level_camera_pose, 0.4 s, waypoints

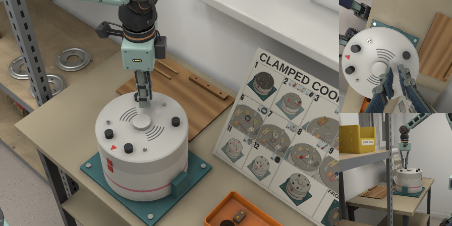R -69 806 753, 1 100 0, 10 0 99, 15. Base. Camera 1754, -1 75 66, 100 2 0
R483702438501600500510500599015 B500500500

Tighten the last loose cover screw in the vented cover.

R476701435500600500430500571015
